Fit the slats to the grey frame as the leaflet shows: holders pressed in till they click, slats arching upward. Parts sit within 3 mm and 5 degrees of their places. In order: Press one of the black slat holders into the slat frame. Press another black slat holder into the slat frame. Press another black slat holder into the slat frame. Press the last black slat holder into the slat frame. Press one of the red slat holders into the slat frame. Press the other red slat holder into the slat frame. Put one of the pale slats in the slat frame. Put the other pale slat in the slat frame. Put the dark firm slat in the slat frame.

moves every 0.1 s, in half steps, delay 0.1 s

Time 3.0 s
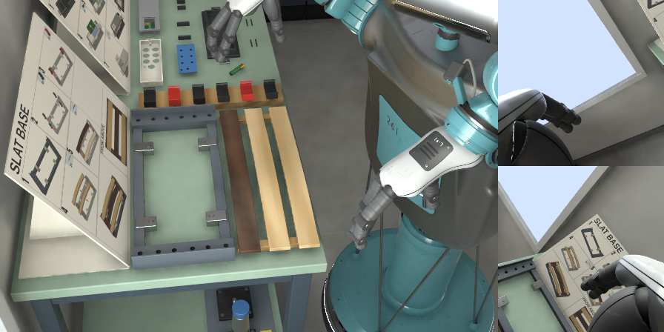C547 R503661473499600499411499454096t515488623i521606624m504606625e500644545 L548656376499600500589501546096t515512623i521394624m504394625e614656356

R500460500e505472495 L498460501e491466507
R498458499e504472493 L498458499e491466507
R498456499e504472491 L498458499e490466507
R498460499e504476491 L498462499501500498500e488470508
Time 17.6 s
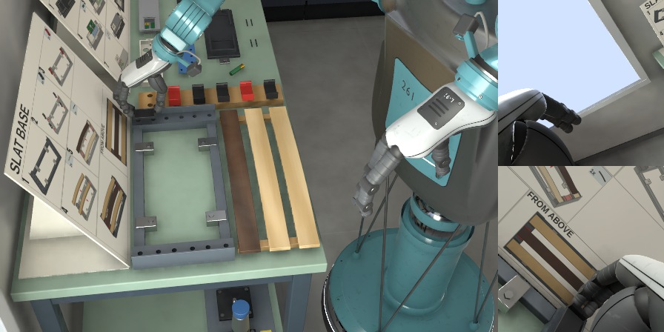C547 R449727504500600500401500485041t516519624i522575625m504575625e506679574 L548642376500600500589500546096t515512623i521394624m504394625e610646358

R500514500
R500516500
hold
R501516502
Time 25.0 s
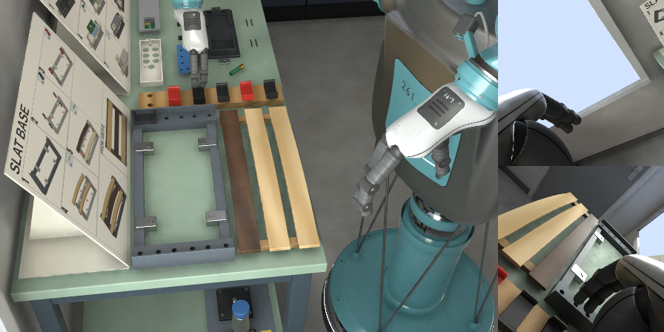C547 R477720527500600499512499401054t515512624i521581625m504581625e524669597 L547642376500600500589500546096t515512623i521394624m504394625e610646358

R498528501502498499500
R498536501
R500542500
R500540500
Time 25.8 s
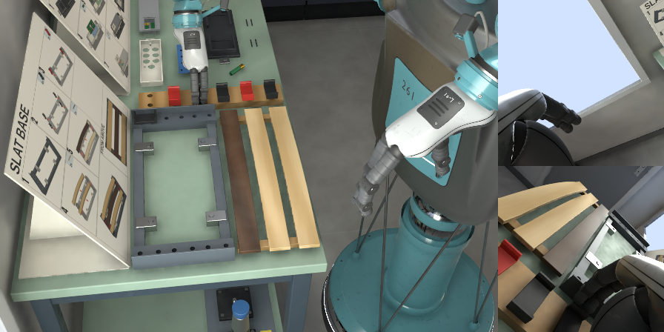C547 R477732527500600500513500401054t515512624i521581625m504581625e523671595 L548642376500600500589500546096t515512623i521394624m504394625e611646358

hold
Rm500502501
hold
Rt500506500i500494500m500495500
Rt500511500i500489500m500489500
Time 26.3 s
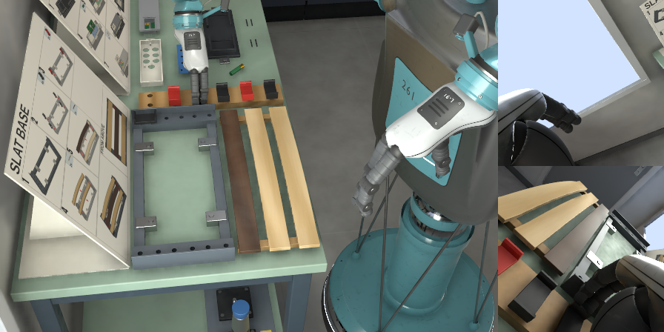C547 R477732527500600500512500401052t515513624i521580625m504580625e523671595 L548642376500600500589500546096t515512623i521394624m504394625e611646358

Rt500512500i500488500m500489500
Rt501506499i499497499m500499499
Rt502523495i499488497m500495497
Rt504538488i499478494m501490496
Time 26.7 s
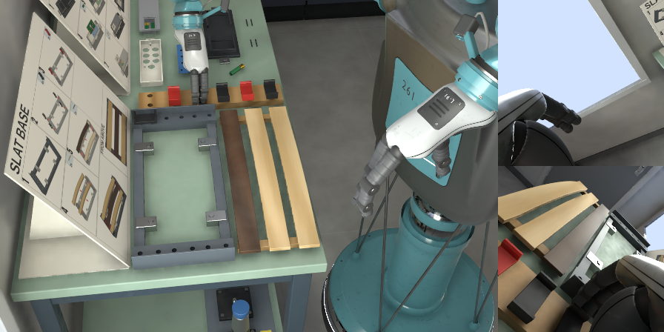C547 R477732527500600501513501401043t515517624i521575625m504576625e523671595 L548642376500600500589500546096t515512623i521394624m504394625e611646358

R500496500t504540486i499474493m501487496
R500486500t504541485i499471492m501484496
R500472500i499471491
R500456500
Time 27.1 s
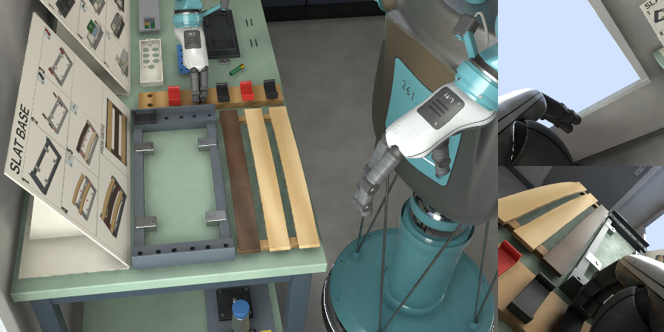C547 R477730527500600501512501401041t515519624i521575625m504576625e523670596 L547642376500600500589500546096t515512623i521394624m504394625e611646358

R499450496500504500500m500484495
R500454494499514498500
R501466489499530498500
R503482482500546500500
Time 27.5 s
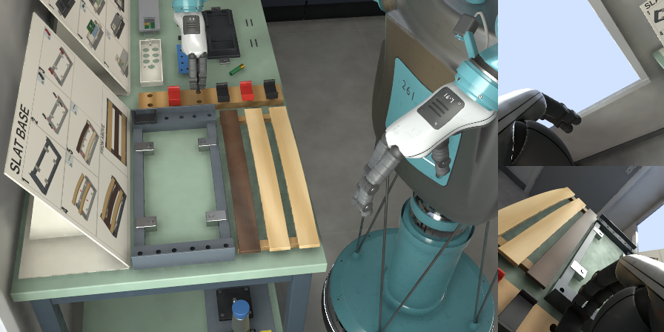C547 R477720525501600500501500400041t515519624i521575625m504575625e525668597 L547642376500600500589500546096t515512623i521394624m504394625e611646358

R504492476500558500500
R505498474500562500500
R505500474500564500500
R505500474500566500500
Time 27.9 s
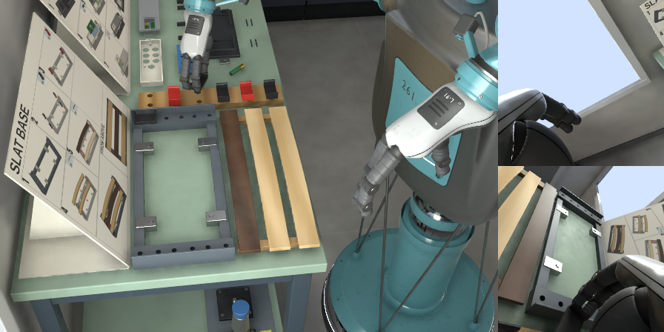C547 R478719520501600501459501409041t515519624i521575625m504575625e528666600 L547642376500600500589500546096t515512623i521394624m504394625e611646358

R504500472500566500500
R504500472500566500500
R503500472501568502500
R503500472499568502500
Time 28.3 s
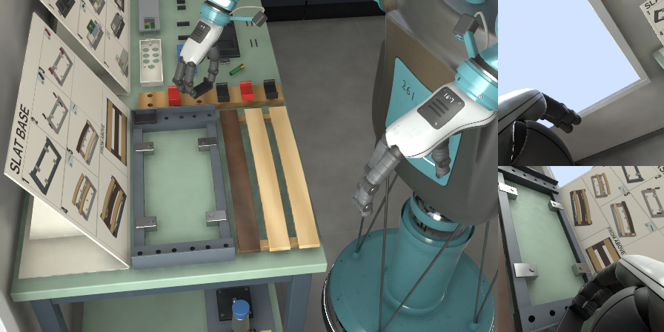C547 R479720514501600501421502439041t515519624i521575625m504575625e525668597 L547642376500600500589500546096t515512623i521394624m504394625e611646358

R503500474499566502500e456522461
R504500476500564500500e448522450
R502498479500552500500
R502500485500536500500
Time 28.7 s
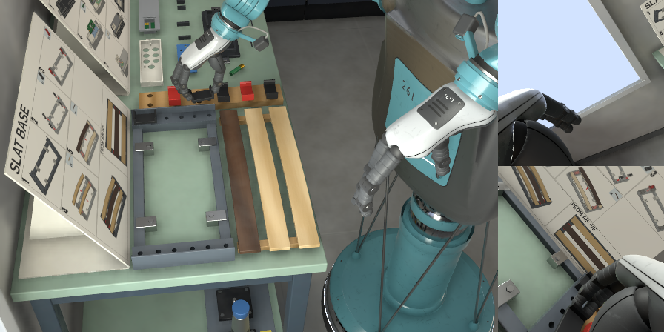C547 R479719509501600500402501478041t515519624i521575625m504575625e515673588 L547642376500600500589500546096t515512623i521394624m504394625e610646358

R502500491500522500500t503541484
hold
hold
hold
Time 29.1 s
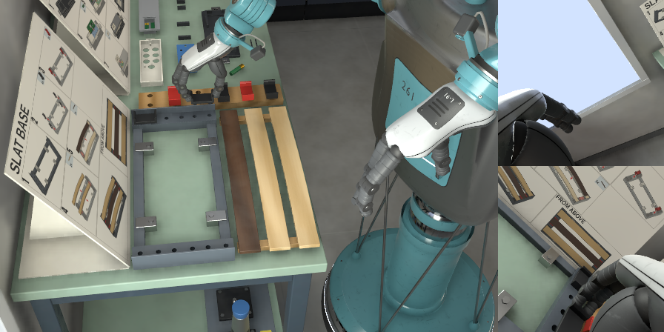C547 R480719508501600500401501488041t515519624i521575625m504576625e513674584 L547642376500600500589500546096t515512623i521394624m504394625e610646358

hold
R498512501
R496526501501498502500
R497532503
R499530502
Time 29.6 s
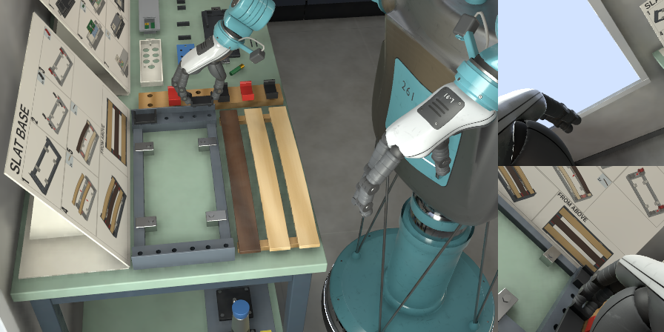C547 R479723508500600500401500487041t515519624i521575625m504576625e513676585 L547642376500600500589500546096t515512623i521394624m504394625e610646358

R500524500
R502518499
R500514500
R500512500
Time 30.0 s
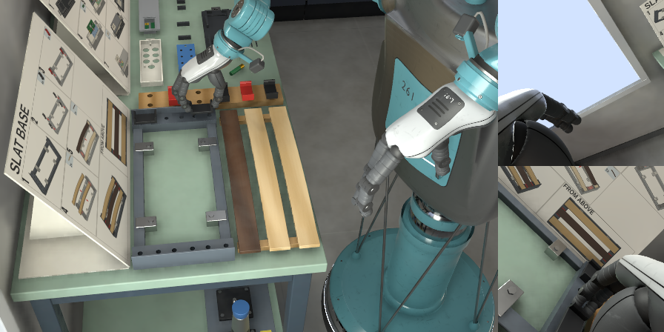C547 R479728508500600500401500487041t515519624i521575625m504576625e513677585 L547642376500600500589500546096t515512623i521394624m504394625e610646358

R500510500
R500512500
hold
hold
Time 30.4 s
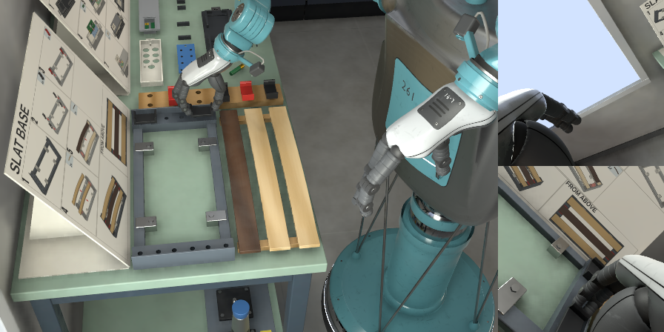C547 R479729508499600500401499487041t515519624i521575625m504575625e513678585 L548642376500600500589500546096t515512623i521394624m504394625e610646358

hold
hold
R501514502
R501522502
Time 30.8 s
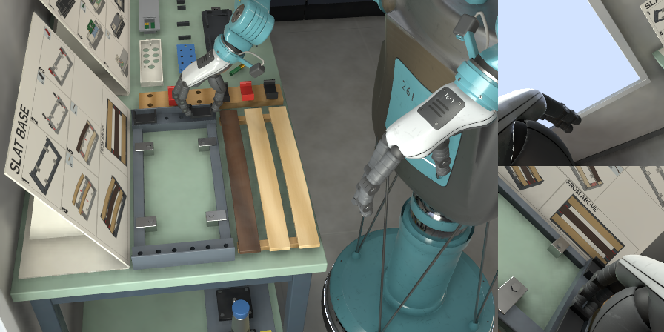C547 R479730508499600500401499487041t515519624i521575625m504575625e513678585 L548642376500600500589500546096t515512623i521394624m504394625e610646358

R501528502
R501530502
R501526502
hold
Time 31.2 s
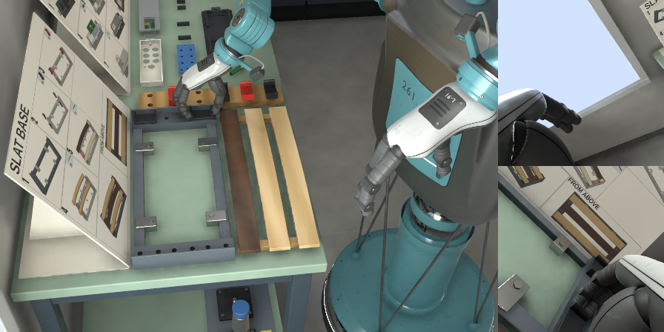C547 R479731508499600500401499487041t515518624i521574625m504575625e514679585 L548642376500600500589500546096t515512623i521394624m504394625e610646358

hold
R501512502t503533491i499479495m500489497
R501502502t501512498i500493499m500496499
R500502500t500499500i500501500m500501500
R500500500t500499500i500501500m500501500
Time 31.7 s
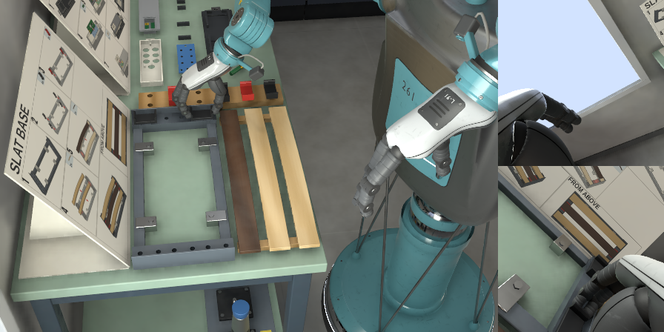C547 R479731508500600500401500487043t515517624i521575625m504575625e513678585 L547642376500600500589500546096t515512623i521394624m504394625e610646358

R500488500t500499500i500502500m500502500
R500474500t500498500i500502500m500502500
R503456503500492500500t500494500i500505500m500505500
R505450509500480500500i500505500
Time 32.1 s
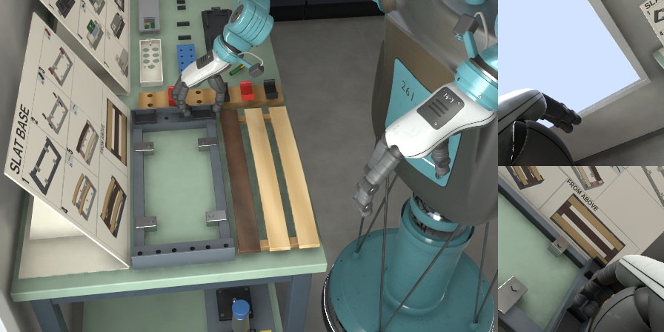C547 R479727508500600500401500487048t515515624i521578625m504578625e514677585 L547642376500600500589500546096t515512623i521394624m504394625e610646358

R509462518500462500500t500497500i500503500m500503500
R513478525500446500500
R516490529500438500500t501501500
R516496529499436498500
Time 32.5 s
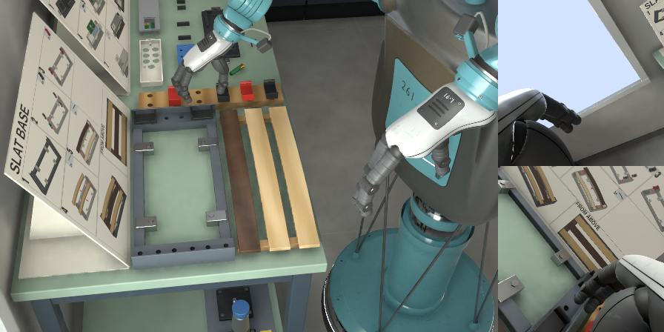C547 R481720512500600501410500457056t515511624i521582625m504582625e523669596 L547642376500600500589500546096t515512623i521394624m504394625e610646358

R517500531499434498500t500501500
R515500531499434498500
R515502531500434500500
R515500529500436500500
